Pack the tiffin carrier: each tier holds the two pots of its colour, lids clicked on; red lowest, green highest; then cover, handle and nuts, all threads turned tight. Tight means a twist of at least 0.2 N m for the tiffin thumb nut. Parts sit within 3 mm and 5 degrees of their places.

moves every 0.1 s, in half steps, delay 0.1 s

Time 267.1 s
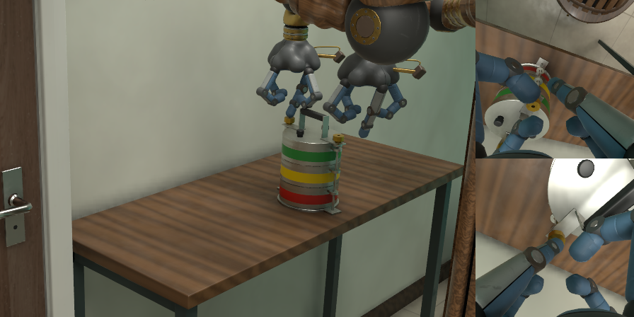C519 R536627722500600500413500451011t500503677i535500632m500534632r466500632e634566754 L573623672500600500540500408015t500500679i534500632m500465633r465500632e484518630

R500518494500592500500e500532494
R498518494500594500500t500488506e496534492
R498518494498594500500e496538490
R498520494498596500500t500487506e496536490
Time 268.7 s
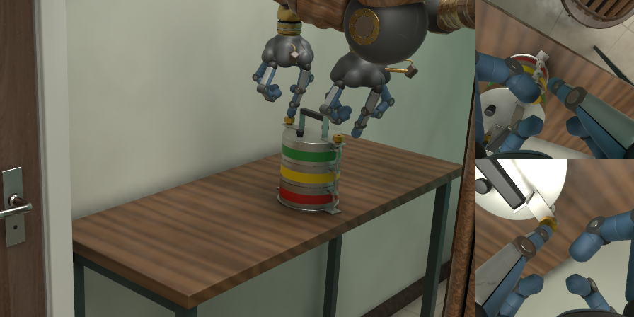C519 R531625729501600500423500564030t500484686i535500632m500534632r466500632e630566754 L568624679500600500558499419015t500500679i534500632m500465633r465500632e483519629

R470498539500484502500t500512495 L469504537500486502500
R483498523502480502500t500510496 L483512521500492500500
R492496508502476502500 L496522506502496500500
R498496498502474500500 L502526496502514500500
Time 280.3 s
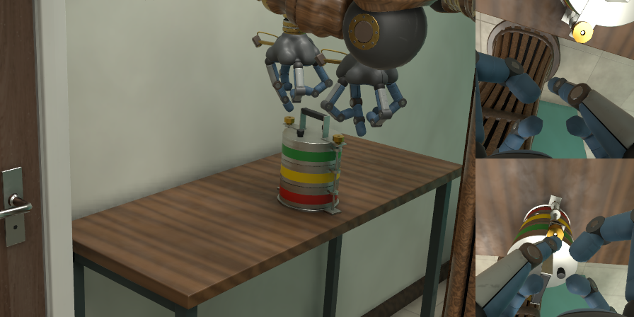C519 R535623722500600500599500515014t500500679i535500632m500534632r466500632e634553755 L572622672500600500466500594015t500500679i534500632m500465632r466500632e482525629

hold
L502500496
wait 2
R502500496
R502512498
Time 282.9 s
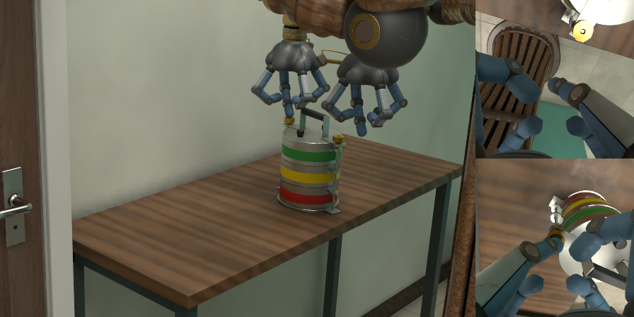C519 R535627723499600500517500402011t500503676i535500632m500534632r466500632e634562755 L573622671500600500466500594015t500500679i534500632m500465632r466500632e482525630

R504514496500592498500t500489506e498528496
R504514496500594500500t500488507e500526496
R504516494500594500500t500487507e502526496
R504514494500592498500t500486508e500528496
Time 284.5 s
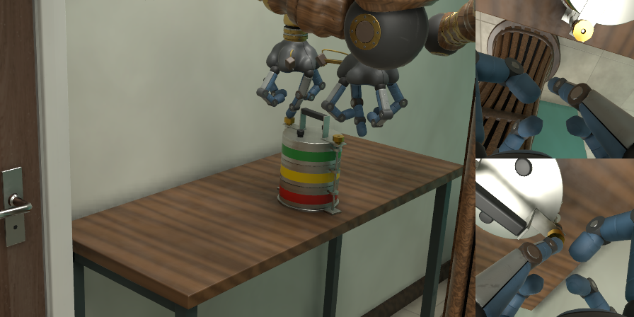C519 R536627722500600500449500586013t500502677i534500632m500534632r466500632e633580751 L573622671500600500466500594015t500500679i534500632m500465632r466500632e482525630

R500518494500596500500e495542486
R500518494498598500500t500478510e493542484
R500518494498598500500e493540484
R500518496498596500500t500477510
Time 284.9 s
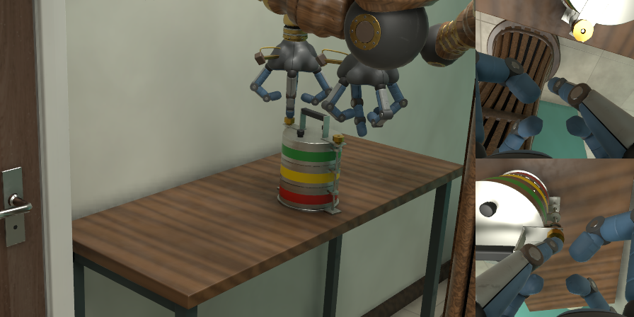C519 R536627722500600500521500598012t500502678i534500632m500534632r466500632e631587748 L573622671500600500466500594015t500500679i534500632m500465632r466500632e482525630

R500518496500596500500t500477510
R498518494500586498500t500477510e491540482
R498520494500548498500t500477509
R498520494500514500500
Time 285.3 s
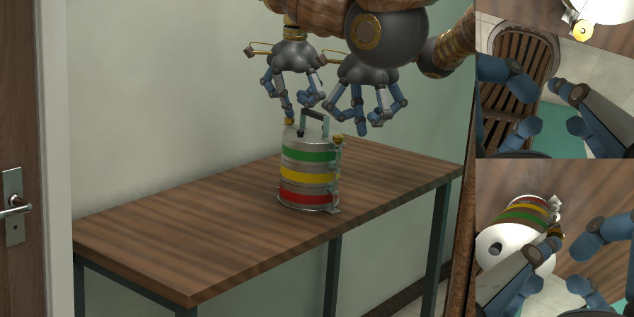C519 R536627722500600500577500564013t500501678i534500632m500534632r466500632e629594745 L573622671500600500466500594015t500500679i534500632m500465632r466500632e482525630

hold
Rt500480510
R498514496t500477511r500499500e504500500 L500496498500496500500
R498502494t500478510e506476512 L498490500500490500500
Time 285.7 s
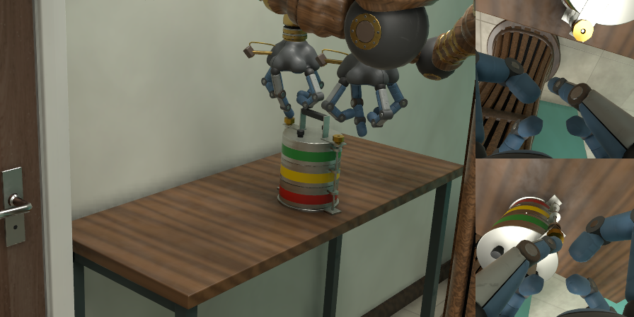C519 R536627722500600501577500564014t500501678i534500632m500534632r466500632e629594745 L573622671500600500466500594015t500500679i534500632m500465632r466500632e482525630

R498490494500498500500t500478509e507456520 L496484502502480500500
R498482494498490500500t500481508e505442522 L492480502502464498500
R500476494498478500500t500489504e511426526 L490478502500450498500
R502474496500460502500t500510497e517400529 L488480504500438500500
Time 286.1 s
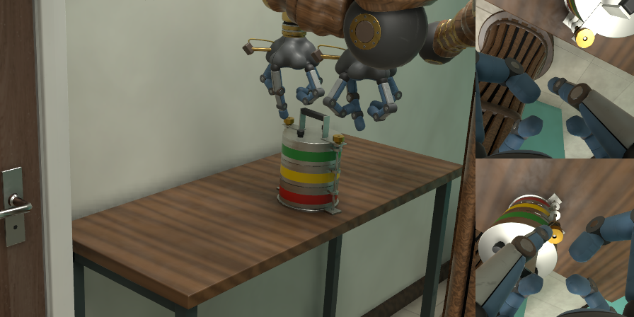C519 R535623722501600500571500570035t500480687i534500632m500534632r466500632e631580751 L571618673501600500442500581015t500500679i534500632m500465632r466500632e481522628

R502478498500448502500t500515494e515396525 L488482506500432502500
R504480500500440500500t500516493e509402518 L488484506500430500500
R502480500498438500500t500510495e508424512 L484486509500430500500
R500482498498438500500e504460504 L482486511500430500500e498482490
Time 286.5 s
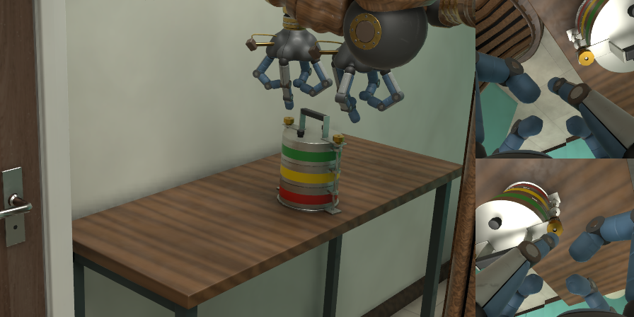C519 R536620722501600501540499592018t500496681i534500632m500534632r466500632e633563754 L569615675500600501411500546015t500500679i534500632m500465632r466500632e480518626

R500482498500440500500t500503499e500486502 L484488511500432500500e496484490
R502482496500446500500e500492500 L482490511500438500500e498486492
R502484496500456500500e500494500 L482494511500450500500e496492492
R500484498500472500500e498494500 L486502509500468500500e496500496
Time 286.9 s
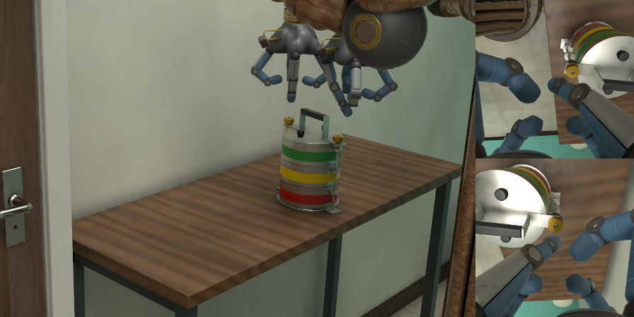C519 R536616722500600500497500600014t500500679i534500632m500534632r466500632e633556755 L564612678500600500400500497015t500500679i534500632m500465632r466500632e480514624

R500486498500486500500e498494500 L490510504500484500500e494510498
R500492498500494500500 L494506502e496508500
Le498504500
R502498496
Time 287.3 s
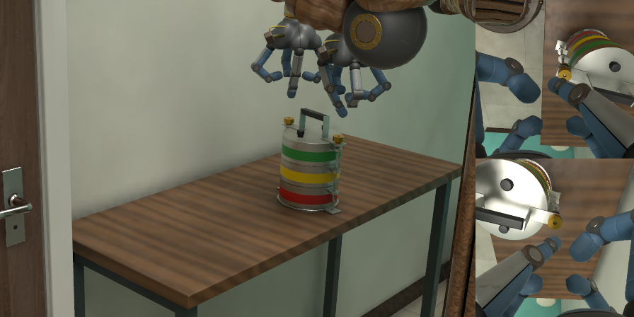C519 R536614722500600500486500599014t500500679i534500632m500534632r466500632e634554755 L563614680500600500401500486015t500500679i534500632m500465632r466500632e480514624

hold
Lt500502501i500500502m500500502r500500502
Lt500522509i506500518m500494518r493500518
Lt500560512i530500540m500470540r470500540
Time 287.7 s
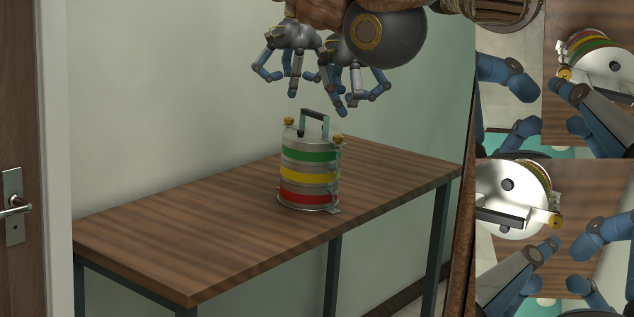C519 R536614722500600500486500599014t500500679i534500632m500534632r466500632e634554755 L563614680500600500401500486017t500502679i535500634m500465634r466500634e480514624

Lt500586504i560500543m500440543r440500543
Lt500581493i566500527m500434527r434500527
hold
Lt500525492i521500499m499479499r478500499
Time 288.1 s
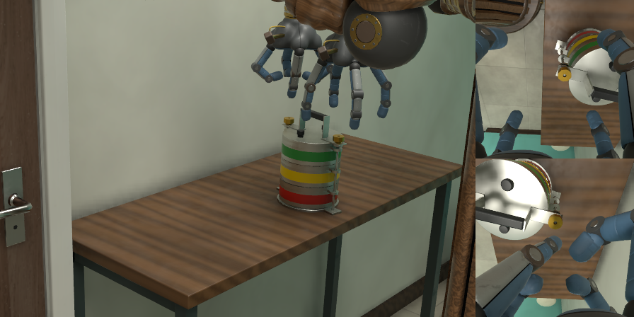C519 R536614722500600500486500599014t500500679i534500632m500534632r466500632e634554755 L563614680500600500401500486172t500594685i598500681m501402681r403500681e480514624

Lt500510496
Li502500499
Rt500498501i500500502m500501502r499500502
Rt500478508i506500518m500507518r493500518
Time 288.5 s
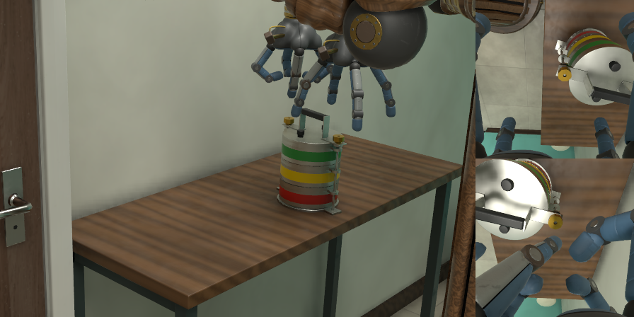C519 R536614722500600500487500599014t500500679i534500632m500534632r466500632e634554755 L563614680500600500401500486195t500610679i609500679m500390679r390500679e480514624

Rt500440512i530500540m500530540r470500540
Rt500414504i560500543m500560543r440500543
Rt500418493i566500527m500566527r434501527
Rt500450490
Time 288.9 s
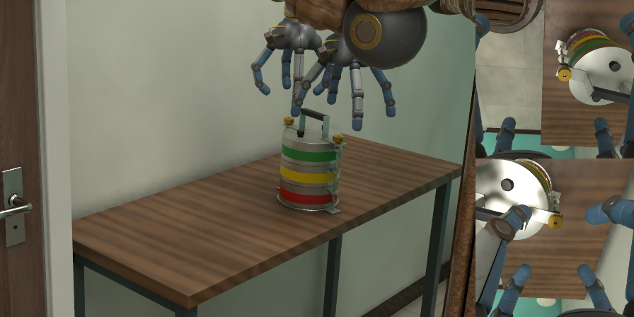C519 R536614722500600500487500599127t500429690i576500678m500576678r424499678e634554755 L563614680500600500401500486195t500610679i609500679m500390679r390500679e480514624

Rt500474492i521500499m500522499r479500499
Rt500490496
hold
Rt500506499i497500500m500496500r503500500 Lt500496500i496500500m500504500r504500500
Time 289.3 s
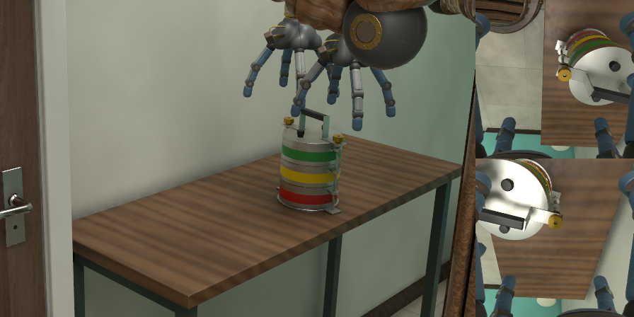C519 R536614722500600500486500599195t500391680i609500679m500610679r391500679e634554755 L563614680500600500401500486195t500610679i609500679m500390679r390500679e480514624

R500500496t500513500i491500500m500490500r509500500 Lt500490500i490500500m500509500r510500500
Rt500513500i489500500m500489500r511500500 L500500498t500488500i488500500m500511500r511500500
Rt500509499i490500499m500490499r510500499 Lt500490500i488500500m500510500r511500500
Ri490500499m500490499r510500499 Lt500493500i488500500m500510500r510500500
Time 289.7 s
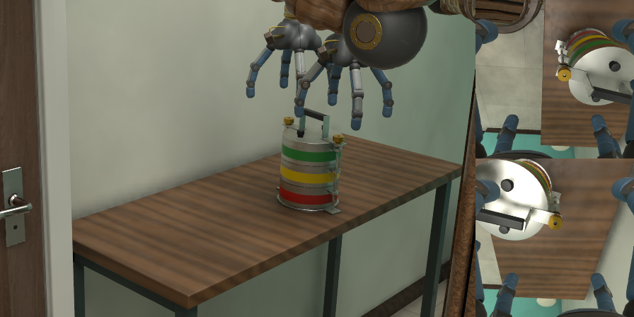C519 R536614722500600500487500599176t500404679i599500679m500599679r401500679e633555755 L563614680500600500401500486179t500599679i598500679m500401680r401500679e480514624

Rt500503500i489500500m500489500r511500500 Lt500495500i488500500m500510500r510500500
Rt500504500i488500500m500488500r512500500 Lt500495499i488500500m500510499r510500499
Rt500507500i488500500m500488500r512500500 Lt500494499i488500500m500510499r511500499
Rt500508500i488500500m500488500r512500500 Lt500492500i488500500m500510500r511500500
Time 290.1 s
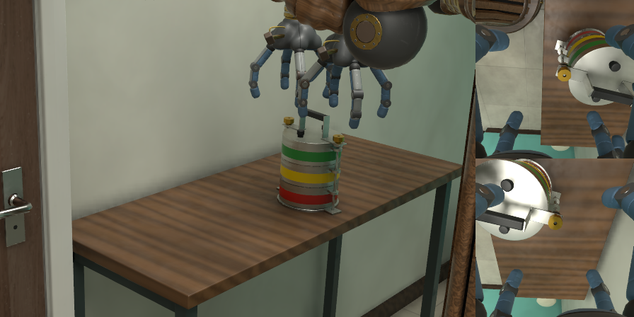C519 R536614722500600500487500599154t500410679i584500679m500584679r416500679e633555755 L563614680500600500401500486156t500590679i582500679m500415679r415500679e480514624

Rt500508500i488500500m500488500r512500500 Lt500492500i488500500m500512500r513500500
Rt500508500i488500500m500488500r512500500 Lt500491500i488500500m500512500r513500500
Rt500508500i488500500m500488500r512500500 Lt500491500i488500500m500512500r512500500
Rt500509500i488500500m500488500r512500500 Lt500491500i488500500m500512500r512500500
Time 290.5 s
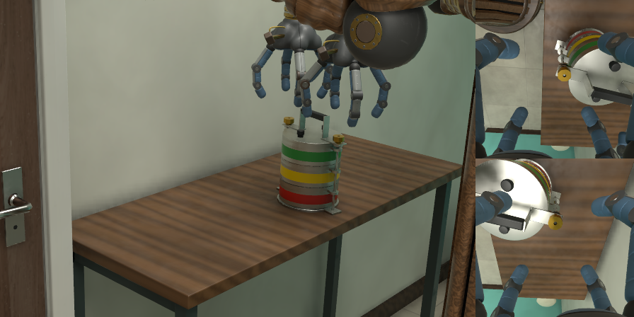C519 R536614722500600500486500599132t500419679i571500679m500571679r429500679e633555755 L563614680500600500401500486134t500581679i569500679m500427679r428500679e480514624

Rt500509500i488500500m500488500r512500500 Lt500491500i488500500m500512500r512500500
Rt500510500i488500500m500488500r512500500 Lt500491500i488500500m500512500r512500500
Rt500511500i488500500m500488500r512500500 Lt500489500i488500500m500512500r512500500
Rt500512500i488500500m500488500r512500500 Lt500488500i488500500m500512500r512500500
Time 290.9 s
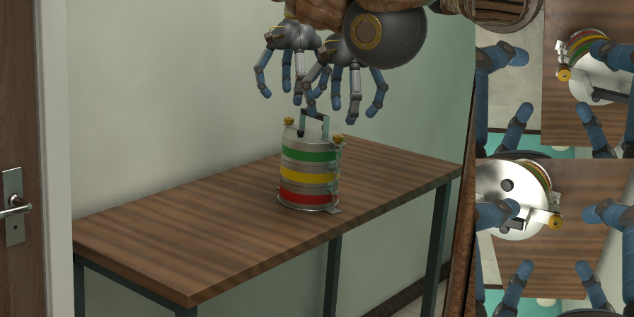C519 R536614722500600500487500599103t500433679i555500679m500556679r445500679e633555755 L563614680500600500401500486106t500567679i553500679m500442679r444500679e480514624

Rt500512500i488500500m500488500r512500500 Lt500488500i488500500m500512500r512500500
Rt500512500i488500500m500488500r512500500 Lt500488500i488500500m500512500r512500500
Rt500512500i488500500m500488500r512500500 Lt500488500i487500500m500512500r512500500
Rt500512500i488500500m500487500r512500500 Lt500488500i487500500m500513500r512500500
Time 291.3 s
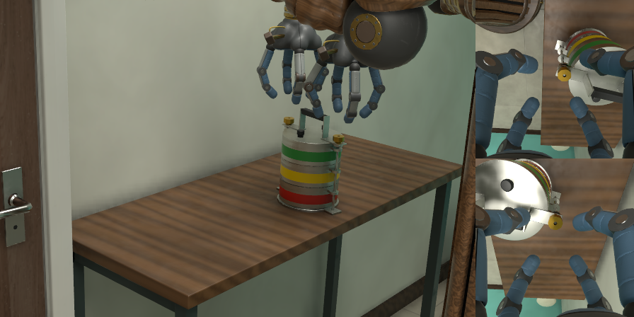C519 R536614722500600500487500599077t500446679i543500679m500543679r457500679e633555755 L563614680500600500401500486079t500554679i541500679m500455679r456500679e480514624

Rt500512500i487500500m500487500r513500500 Lt500488500i489500500m500513500r512500500
Rt500512500i494500500m500494500r506500500 Lt500488500i494500500m500512500r511500500
Rt500512500i494500500m500494500r506500500 Lt500488500i496500500m500506500r506500500
Rt500512500 Lt500488500m500504500r504500500
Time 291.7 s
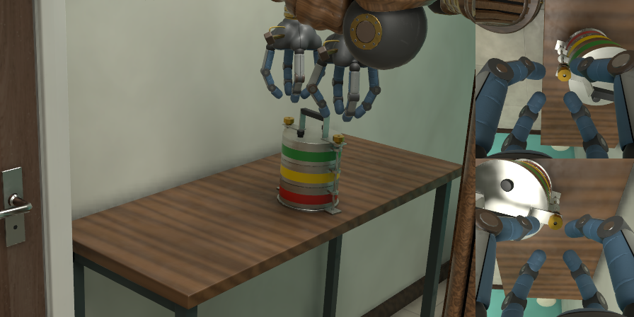C519 R536614722500600500487500599050t500462679i531500679m500531679r469500679e633555755 L563614680500600500401500486050t500539679i530500679m500469679r469500679e480514624

Rt500503498i491500497m500491497r509500497 Lt500496498i491500496m500509496r509500496
Rt500500499i499500500m500499500r501500500 Lt500499500i500500499m500501500r501500500
Rt500502500i501500500m500501500r499500500 Lt500499500i499500499m500502499r502500499
Lt500490497i490500495m500511495r510500495
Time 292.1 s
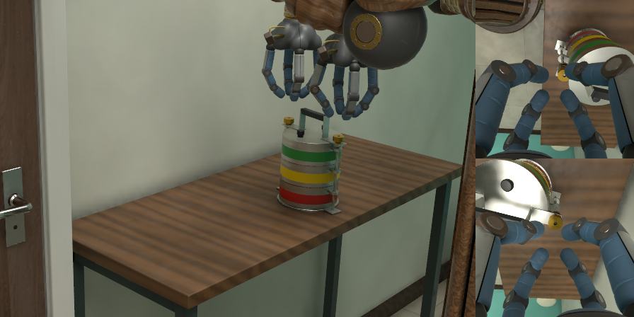C519 R536614722500600500487500599038t500468678i526500678m500526678r474500678e633555755 L563614680500600500401500486038t500532678i525500677m500474678r475500678e480514624

Lt500483492i478500488m500522488r522500488
Lt500500501i504500502m500496502r496500502
R500500498 L500500498t500506504r488500506
L500502498
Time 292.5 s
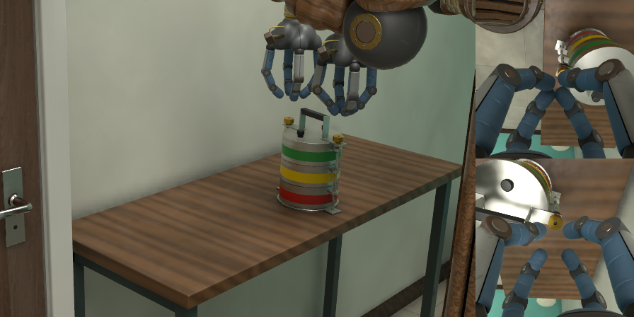C519 R536614722500600500486500599037t500471679i528500679m500528679r472500679e633555755 L563614680500600500401500486020t500523676i517500674m500483674r483500674e480514624

R502502496 L500502498
R502502496 L500502500
R500502496 L502504500
R500502496 L502504500
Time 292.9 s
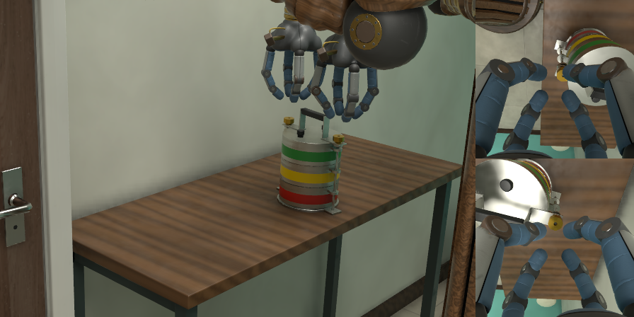C519 R536615722500600500487500599037t500471679i528500679m500528679r472500679e634555755 L562615680500600500401500486036t500528679i528500679m500472679r472500679e480515624

R500504496 L500504500
R500504498 L500504500
R500504498 L500506502
R502504496 L500506502
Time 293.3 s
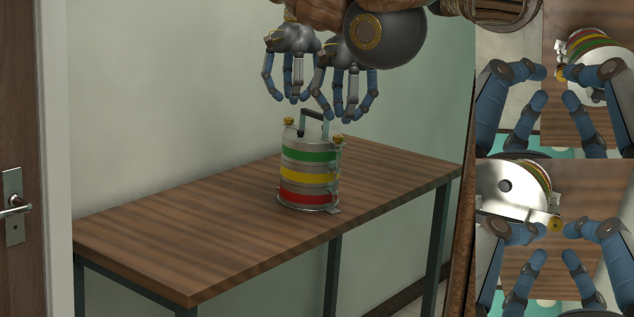C519 R536616722500600500486500599037t500471679i528500679m500528679r472500679e634556755 L562616681500600500401500486036t500528679i528500679m500472679r472500679e480516625

R502506496 L500506502
R500506496 L500506504
R500506496 L500506504
R500508496 L500508504
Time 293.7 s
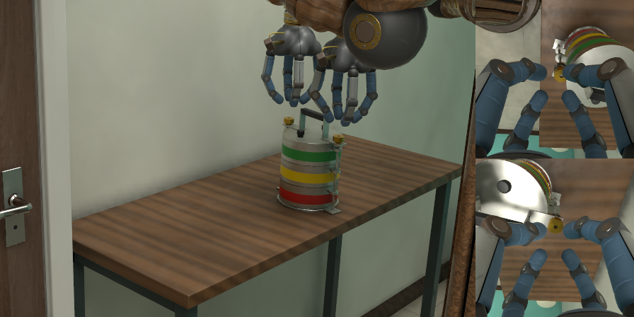C519 R536618722500600500487500599037t500471679i528500679m500528679r472500679e634557755 L562618683500600500401500486036t500528679i528500679m500472679r472500679e480518626

R500508498 L500508502
R500506498 L500508502
R500506496 L498508502
R500506496 L498506502e502504504
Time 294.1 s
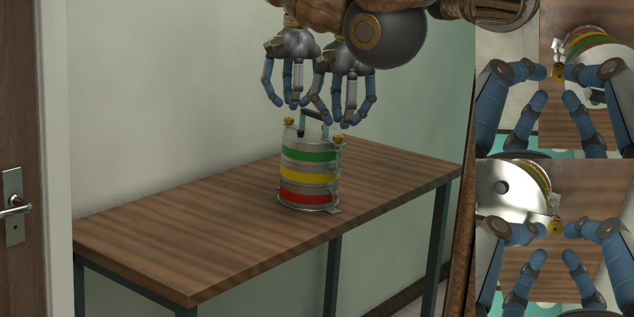C519 R536620722500600500487500599037t500471679i528500679m500528679r472500679e634558755 L562620684500600500401500486036t500528679i528500679m500472679r472500679e481519627

R500506496 L500506502e504500504
R502506496 L500506502e502506504
R502504496 L500504502
R500502498 L500502502
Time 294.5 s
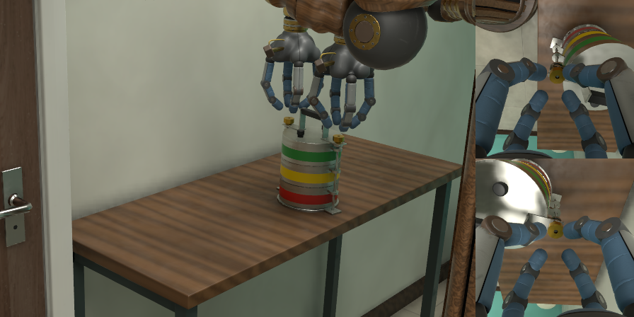C519 R536622722500600500487500599037t500471679i528500679m500528679r472500679e634559755 L562622685500600500401500486036t500528679i528500679m500472679r472500679e481520627

R500502498 L500504500
R500502496 L500504500
R500502496 L500502500
R500502496 L502502500
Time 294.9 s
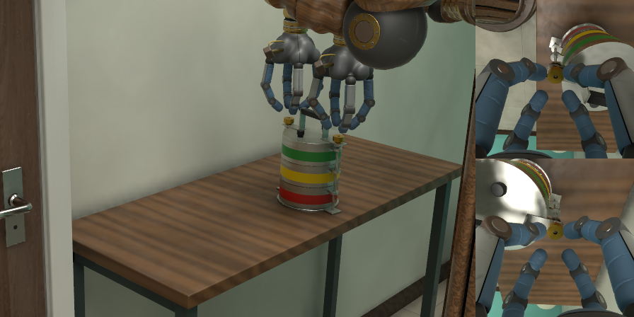C519 R536623722500600500487500599037t500471679i528500679m500528679r472500679e634560755 L562623686500600500401500486036t500528679i528500679m500472679r472500679e481520628

R500502496 L502502498
R502502496 L500502498
hold
L500500498
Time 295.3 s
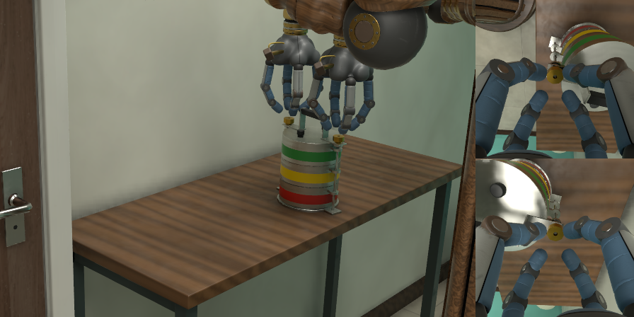C519 R536623722500600500487500599037t500471679i528500679m500528679r472500679e634560755 L562623687500600500401500486036t500528679i528500679m500472679r472500679e482521628

R500498498
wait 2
R500512494 L500512496
R498526494 L500524496
R498526496e498516498 L502526498
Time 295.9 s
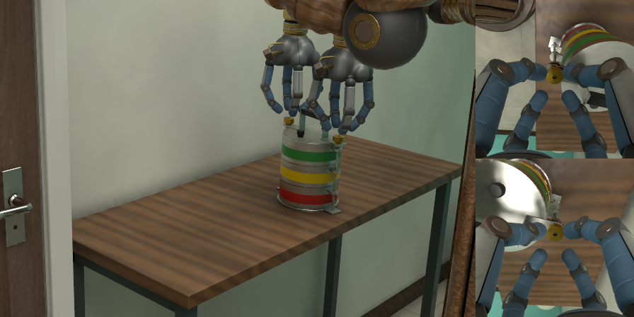C519 R536625722500600500487500599037t500471679i528500679m500528679r472500679e634561755 L562625687500600500401500486036t500528679i528500679m500472679r472500679e482522629

R500520496i499500500m500499500r501500500e502508500 L502522498
R502514496t500501500 L500514498
R500506496t500502500i497500500m500497500r503500500 L500506496t500497500i497500500m500503500r503500500
R500500496t500508500i495500500m500495500r505500500 L500502496t500495500i495500500m500505500r505500500
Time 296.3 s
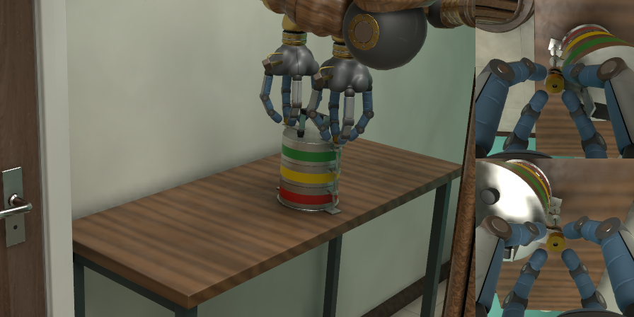C519 R536630722500600500486500599036t500472679i528500679m500528679r472500679e634564754 L562630687500600500401500486036t500528679i528500679m500472679r472500679e482525630

Rt500504500i495500500m500495500r505500500 Lt500495500m500506500r505500500
R500498498t500505500i495500500m500494500r505500500 Lt500495500i495500500m500506500r505500500
Rt500504500i494500500m500494500r505500500 Lt500495500i495500500m500505500r505500500
Rt500503498i495500497m500495497r505500497 Lt500497499i496500498m500505498r505500498
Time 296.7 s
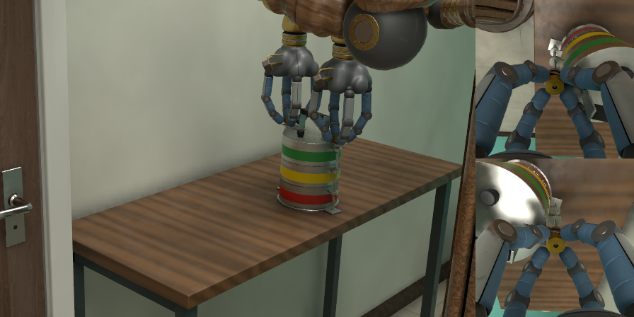C519 R535630722500600500486500599026t500477679i523500679m500523679r477500679e634564754 L562630687500600500401500486025t500523679i523500679m500478679r477500679e482525630

Rt500509495i486500492m500486492r514500492 Lt500491495i486500492m500515492r514500492
Rt500513492i480500487m501480487r518500488 Lt500485490i478500486m500523485r522500486
Rt500513493i479500488m501480488r519500489 Lt500488493i482500490m500519489r518500490
R502498496500506500500t500514492i478500487m501478487r520501488 Lt500490494i484500491m500517490r515500491
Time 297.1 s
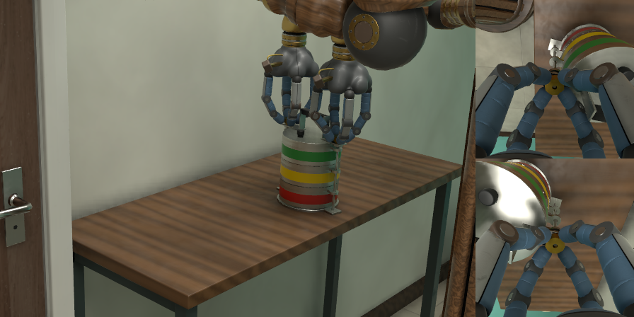C519 R535631722500600500487500599020t500480678i521500678m499520678r481499677e634564754 L562631687500600500401500486018t500519678i519500677m500481678r481500677e482526630

R500498496500512500500i477500486 Lt500488494i482500490m500520489r518500490
R500498496500522500500t500516491i475500485m501477485r521500487 Lt500487493i481500489m501520488r519500489
R500498496500532500500t500518489i472500482m501473482r524500484 Lm501521488
R500498496500538500500t500520488i469501480m500470480r527499482 Lr519499489
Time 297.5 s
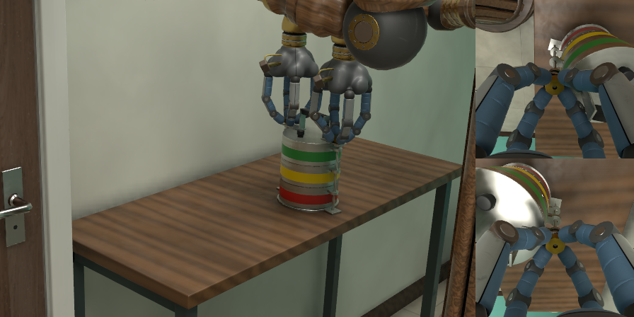C519 R535631722500600500497500600019t500481677i520499678m500520678r481500677e634565754 L562631687500600500401500486018t500519678i519500677m500481678r481500678e482526630

R500498496500540500500t500521487i468502478m499469479r528498481e496506498 Lm500520488
R502496496500538500500t500520487i469504478m497470479
R502496498500536500500r528496481 Li482500490r518500490
R500496498500532500500
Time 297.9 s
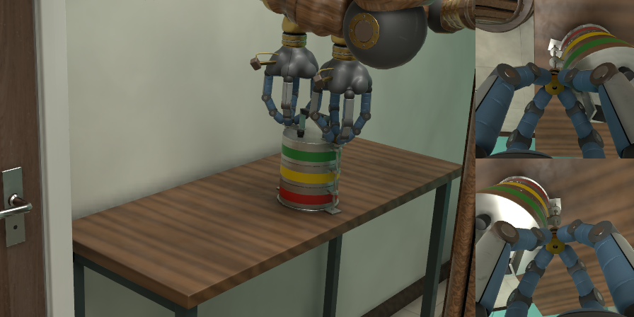C519 R535631722500600499526501597018t500482677i520498677m502519677r482502676e634567754 L562631687500600500401500486018t500519678i519500677m500481678r481500677e482525630

R500496496502526500500
R500496496502514500500t500518488i472506481m496473482r525495484
R500496498500504500500t500513492i478506487m495479488r518494490
Ri478506487
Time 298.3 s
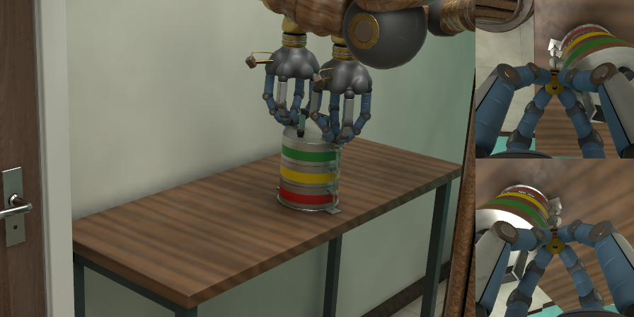C519 R535631722500600500544500590018t500481677i520498677m502519677r482502676e634568754 L562631687500600500401500486018t500519678i519500677m500481678r481500678e482526630

Rr519495489
R502498496i479505487m498479487 Lt500488493m501519489r517499490
hold
Rt500515491i477505486m498478486r521496487
Rt500518489i474505483m498474483r524496484
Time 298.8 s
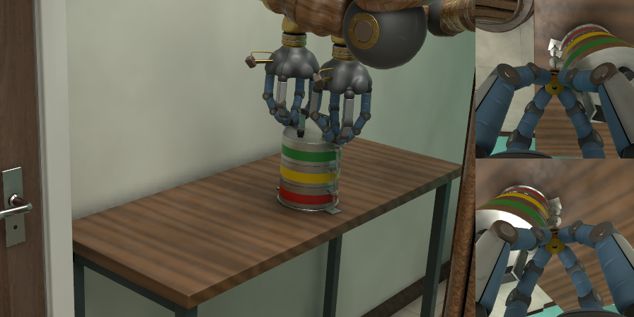C519 R535631722500600500544501590018t500481677i519500677m500519677r481500677e634568754 L562631687500600500401500486018t500519678i519500677m500481678r481500678e482526630

Rt500520488i471505481m498471481r527496482 L500494496
Rt500521487i469505479m498470480r529496481
L500494496t500487492i481500489m500521487r519500489
Rr528496481 Lt500485491i478500487m500524485r522500487
Lt500483490i475500485m500527483r524500485
Lt500482489i474500483m501528481r526500483
R502496496e498492502
R502494496 Li474500484
Rt500511494i484502491m499484491r515498492
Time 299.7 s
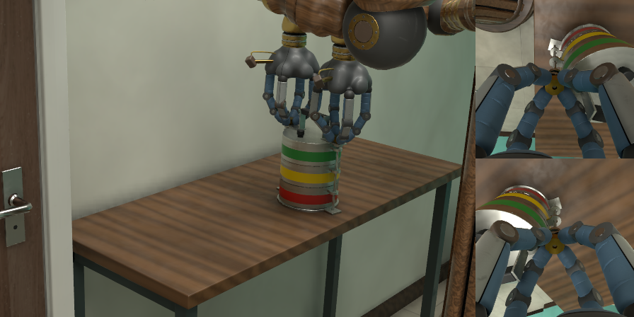C519 R535631722500600500544500590018t500481677i519501677m500519677r481500677e634568754 L562631687500600500401500486018t500519677i519500677m500481678r481500677e482526630

Rt500499500i499500500m500499500r501500500
Ri501500500m500501500r499500500
Rt500499500i501500500m500501500r499500500
Rt500499499i501501499m499501499r498500499
Rt500498499i501501499m499502499r498500499
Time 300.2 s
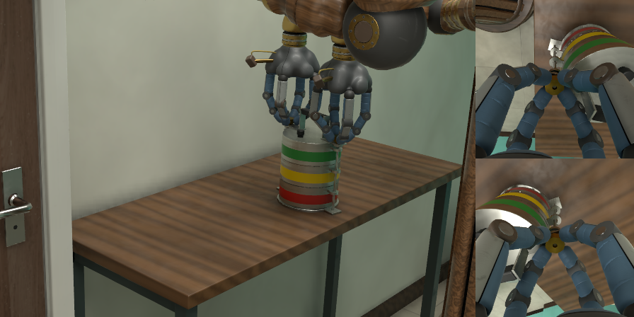C519 R535630722500600500544500590023t500479678i522500678m500521678r479500678e634567754 L562631687500600500401500486018t500519677i519500677m500481678r481500677e482526630

Rt500494500i506500499m500507500r494500500
Rt500494501i507500500m500507501r493500501
Ri505500501
Rt500498501m500503501r496500501
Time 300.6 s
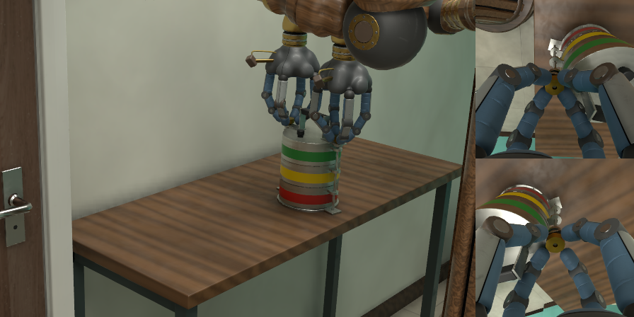C519 R536630722500600500544500590035t500473678i528500677m500527678r474500677e634567754 L562631687500600500401500486018t500519677i519500677m500481678r481500677e482526630

Rr498500501
Rt500499501
Ri500500501 Li475501484m501528482r525500484
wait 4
R500496496
hold
